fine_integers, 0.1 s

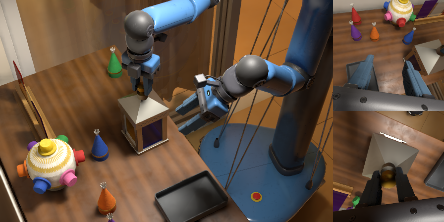R 550 145 227, 0 -1 -100, -71 70 0, 29. L 487 333 274, 69 -14 -71, -19 -98 0, 56. Base. Camera 760 1116 1233, -19 -64 -75, -96 28 0
55020,14498,22674,12085,-28966,93,2857,48693,33347,27365,28216,-2745,11676,5600,0,0,0

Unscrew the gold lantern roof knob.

55126,14477,22636,18587,-25307,103,0,48745,33325,27348,28221,-2745,11666,5600,4,1,1
